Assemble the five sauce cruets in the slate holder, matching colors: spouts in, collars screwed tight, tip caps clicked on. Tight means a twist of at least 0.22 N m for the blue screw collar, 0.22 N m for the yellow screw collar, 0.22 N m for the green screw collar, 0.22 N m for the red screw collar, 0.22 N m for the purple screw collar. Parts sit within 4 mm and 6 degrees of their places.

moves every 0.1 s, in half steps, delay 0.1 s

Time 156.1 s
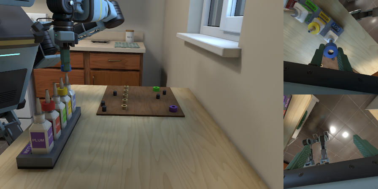C519 R368530363500600500440500420110e305509330 L435545445499600499451500587033e467497515

L500520500
L501534502
L503542500
L500544500
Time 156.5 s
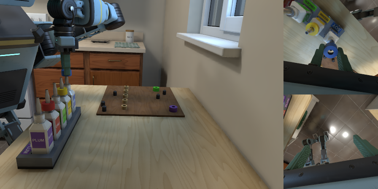C519 R368530363500600500440500420110e305509330 L436551445499600500451500587033e468499515

L500540500
L500530500
L500524500
L500516500
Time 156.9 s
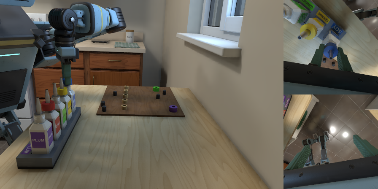C519 R368530363500600500440500420110e305509330 L435558445499600499451500587033e470503514

hold
hold
L500506500500548500500
L500506500500596500500e505514496
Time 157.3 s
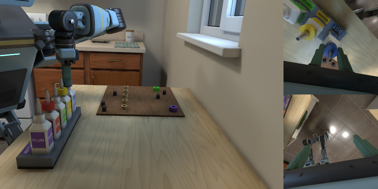C519 R368530363500600500440500420110e305509330 L435559445500600499455500589033e470504514

L500506500500614500500
L501506502500618500500
L501506502500620500500
L501506502500618500500e505520493
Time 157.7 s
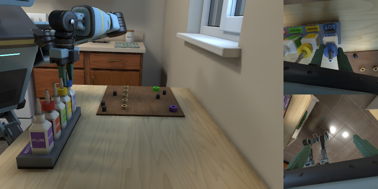C519 R368530363500600500440500420110e305509330 L435559445499600500538500593033e471508513

L500506500500618500500
L500506500500620500500
L502506499500620500500e506522495
L502506499498618501500
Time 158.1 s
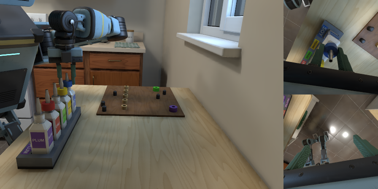C519 R368530363500600500440500420110e305509330 L436559445499600501592500540033e473512512

L502506499497618500500
L500506500497620500500e503520497
L500506500500620500500
L502506499500618500500
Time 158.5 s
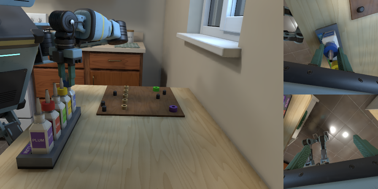C519 R368530363500600500440500420110e305509330 L436560445500600500589500455033e473516511

L502506499500618500500e505520493
L500506500500620500500
L499506498499620498500e502518493
L499506498500618500500
